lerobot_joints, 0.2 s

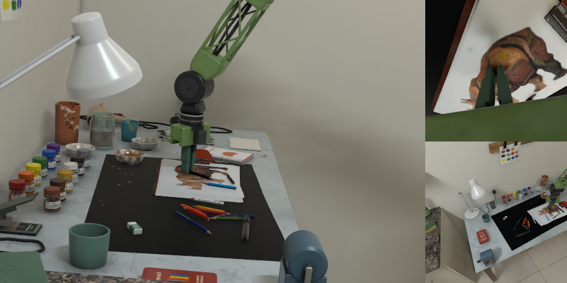R joints 18 76 75 0 29 22, 963 -285 1, 0 0 -100, -64 -77 0, 8. Torso joints 865. Base. Camera 938 1562 530, -2 -97 -23, -100 0 9
{"j1.pos": 17.5, "j2.pos": 75.7, "j3.pos": 74.8, "j4.pos": 0.1, "j5.pos": 29.5, "j6.pos": 22.4, "grip.pos": 7, "t1.pos": 864.6, "forward.pos": 0.0, "left.pos": 0.0, "turn_left.pos": 0.0}

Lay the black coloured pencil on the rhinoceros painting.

{"j1.pos": 17.5, "j2.pos": 75.7, "j3.pos": 74.7, "j4.pos": 0.1, "j5.pos": 29.6, "j6.pos": 22.4, "grip.pos": 13, "t1.pos": 864.6, "forward.pos": 0.0, "left.pos": 0.0, "turn_left.pos": 0.0}
